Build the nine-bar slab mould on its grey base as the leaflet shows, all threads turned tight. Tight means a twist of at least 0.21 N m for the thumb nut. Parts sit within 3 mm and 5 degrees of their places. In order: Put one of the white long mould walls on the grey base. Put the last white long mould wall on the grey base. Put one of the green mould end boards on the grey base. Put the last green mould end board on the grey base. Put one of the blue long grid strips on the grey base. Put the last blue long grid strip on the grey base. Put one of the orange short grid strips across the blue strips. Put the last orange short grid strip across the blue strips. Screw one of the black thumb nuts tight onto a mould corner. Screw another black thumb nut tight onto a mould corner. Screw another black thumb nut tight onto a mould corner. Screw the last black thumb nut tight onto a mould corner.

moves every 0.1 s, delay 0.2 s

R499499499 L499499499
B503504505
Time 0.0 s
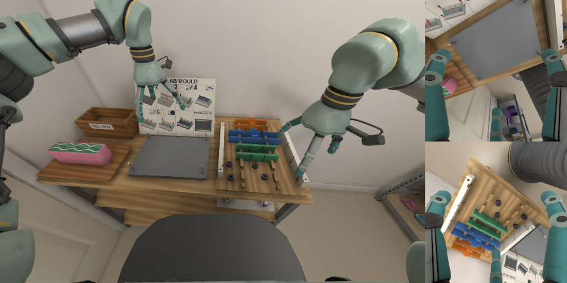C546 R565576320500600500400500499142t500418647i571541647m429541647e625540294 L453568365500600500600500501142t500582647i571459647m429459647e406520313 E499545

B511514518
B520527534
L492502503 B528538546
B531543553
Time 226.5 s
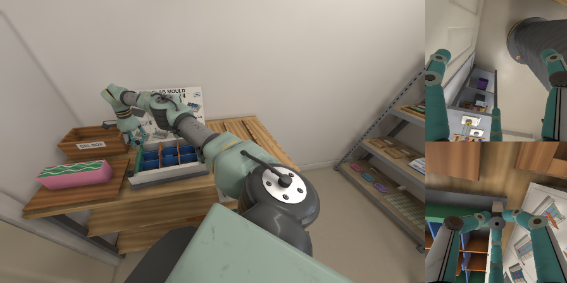C541 R407616389500600499521500598021t500482646i518509646m485510646e468554353 L399563207500600500552500585142t500582647i571459647m429459647e397526140 E441540

R503498499500570500500t500518491i476490486m521486486
R503498499500572500500
R504498499500572500500
R504498499500572500500
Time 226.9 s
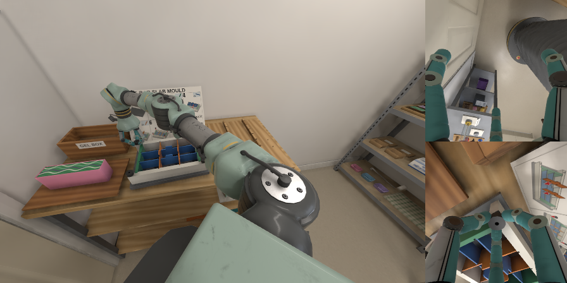C541 R407615389500600500581500559021t500482646i518508646m485509646e468554353 L399562207500600500552500585142t500582647i571459647m429459647e398525140 E441540

R504498499500572500500
R504498498500572500500
R504498498500572500500
R504498498500572500500
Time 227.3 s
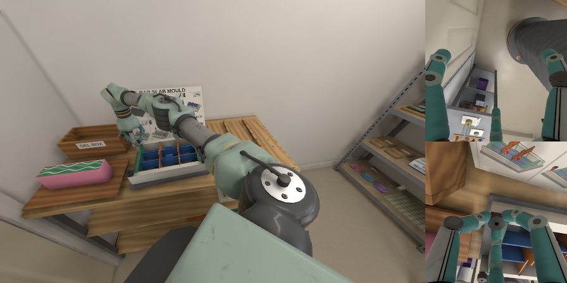C541 R406615389500600500600500493021t500482646i517508646m485509646e468555353 L399562206500600500552500585142t500582647i571459647m429459647e398525140 E441540

R504498498500573500500
R504498498500573500500
R504498498500572500500i476492487m521485486
R504498498500572500500e494506494
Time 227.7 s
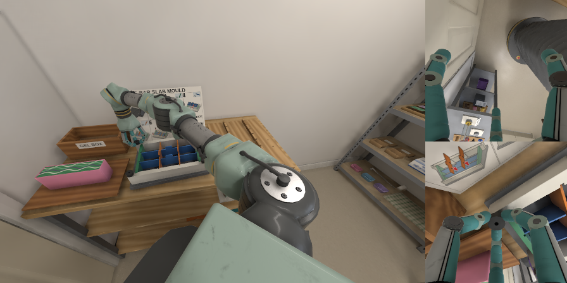C541 R406615389500600500555500417021t500482646i518507646m485510646e469556353 L399562206500600500552500585142t500582647i571459647m429459647e398525140 E441540

R504498498500570500500i474495487m519482486e492506494
R504498497500558500500i473497487m518480486e494506495
R504498497500544500500i472499487m517478486
R504498497499532500500i471500486m515476486
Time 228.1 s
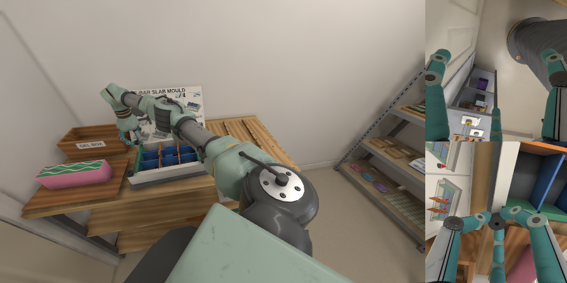C541 R406615389500600501480501402021t500483646i519504645m488514646e468558353 L399562206500600500552500585142t500582647i571459647m429459647e398525140 E441540

R503498498500489500500m514474486
Ri471501486m513473486
hold
Ri471500486m515473485
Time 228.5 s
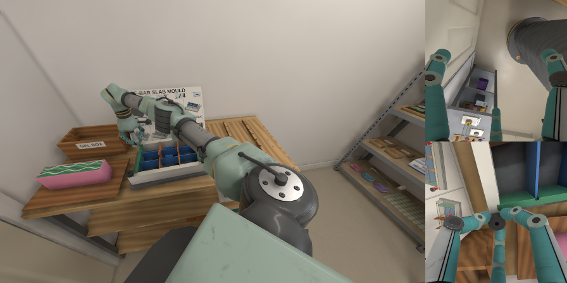C541 R407615389500600501461501408021t500483646i519505646m488514646e468558353 L399563206500600500552500585142t500582647i571459647m429459647e398525140 E441540

hold
Rt500510495i488496494m510488493
R502498499t500501500i502497500m501501500
R502497499t500499500i503498500m499501500
R502496499t500498500i504499500m497501500
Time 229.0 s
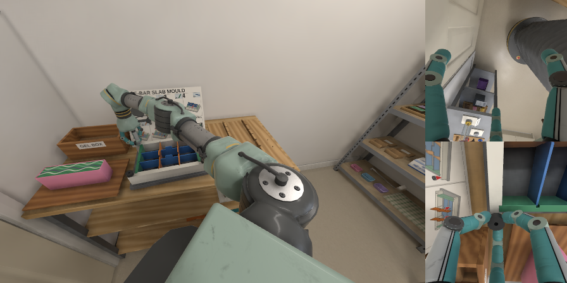C541 R406615389500600501472501404021t500482646i515510645m486512646e468558353 L399562207500600500552500585142t500582647i571459647m429459647e397525140 E441540

R503490499t500497499i504500500m496501500
R503480499t500492500i507503500m492503500
R503465498t500484500i513509500m485506500
R503451497499500500500t500485500m486505500
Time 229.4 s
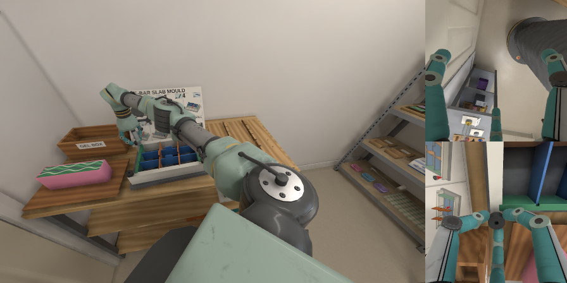C541 R406614389500600501471501404027t500479646i520509646m483514646e468558353 L399563207500600500552500585142t500582647i571459647m429459647e397525140 E441540

R506441493t500490500i508507501m490503500
R510437486
R516442476m498500500
R523452467
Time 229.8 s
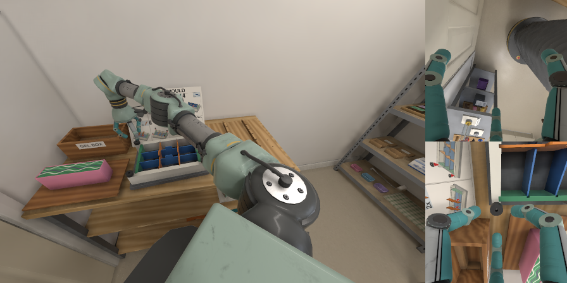C541 R406601389500600500471500404057t500463646i532517646m469519647e467549352 L399562207500600500552500585142t500582647i571459647m429459647e397525140 E441540

R526463462
R526473463499500500500
R521482469
R514490480
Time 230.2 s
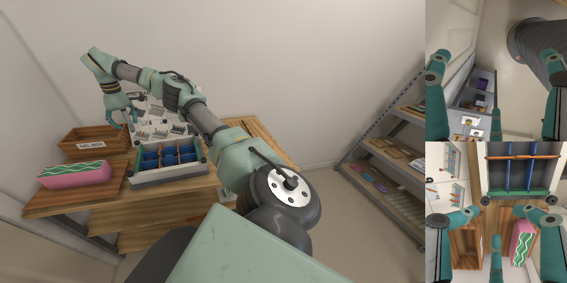C541 R412584380500600501471501404060t500462646i533519647m467519647e478541359 L399562207500600500552500585142t500582647i571459647m429459647e397525140 E441540

hold
hold
hold
R501499499
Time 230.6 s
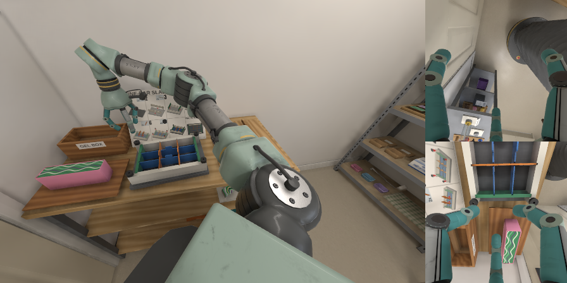C541 R417580372500600500471500404060t500462646i533519647m467519647e485540362 L399562207500600500552500585142t500582647i571459647m429459647e397525140 E441540

hold
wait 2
R500499500
hold
hold
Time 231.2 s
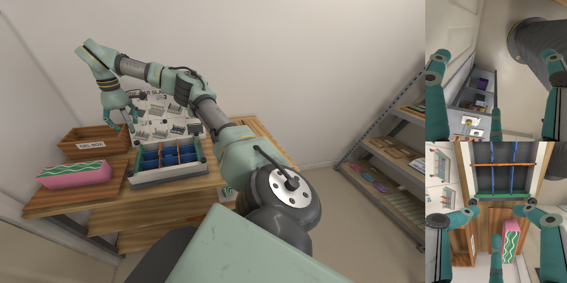C541 R417580372500600500471500404060t500462646i533519647m467519647e485540362 L399562207500600500552500585142t500582647i571459647m429459647e397525140 E441540

hold
hold
hold
hold
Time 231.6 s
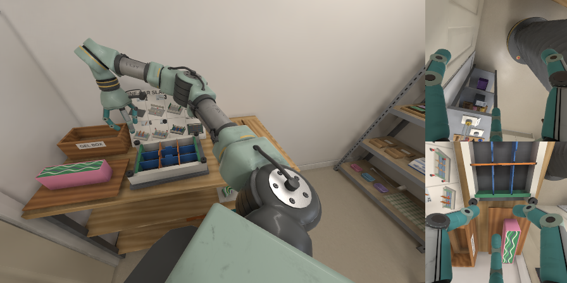C541 R417580372500600500471500404060t500462646i533519647m467519647e484540362 L399562207500600500552500585142t500582647i571459647m429459647e397525140 E441540

hold
hold
hold
hold
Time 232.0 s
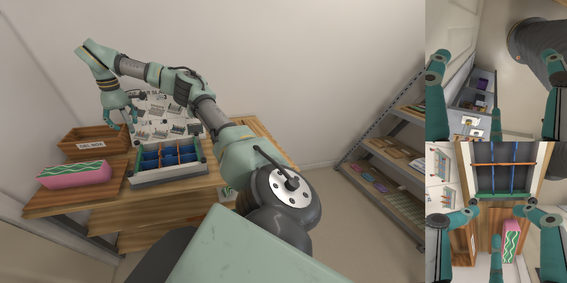C541 R417580372500600500471500404060t500462646i533519647m467519647e484540362 L399562207500600500552500585142t500582647i571459647m429459647e397525140 E441540

done
